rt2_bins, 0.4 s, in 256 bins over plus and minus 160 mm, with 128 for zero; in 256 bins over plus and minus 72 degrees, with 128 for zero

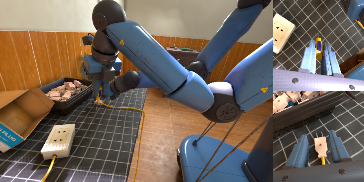R 715 -66 568, 77 -27 -57, -33 -94 0, 40. L 624 128 693, 26 -26 -93, -71 -71 0, 15. Camera 450 513 879, 12 -91 -40, -99 -16 7

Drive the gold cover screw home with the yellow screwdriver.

0 127 128 118 127 128 129 154 128 128 128 128 128 128 254
